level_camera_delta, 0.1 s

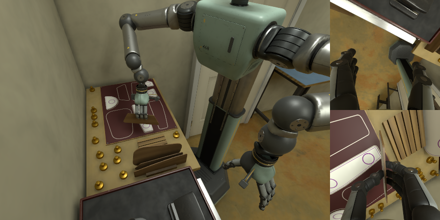R -116 700 712, -1 96 -27, -7 -27 -96, 0, tips 0 -10 144, 23 7 146, 0 6 146, -23 6 146. L 272 560 265, 1 100 1, -63 0 78, 126, tips 0 76 145, 23 -74 147, 0 -74 147, -23 -74 147. Base. Camera 1676, 1 67 74, 100 -2 0

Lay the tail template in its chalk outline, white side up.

R470500554512521499500t500512495i500495499m500495498r500495498 L500500500 B500500500
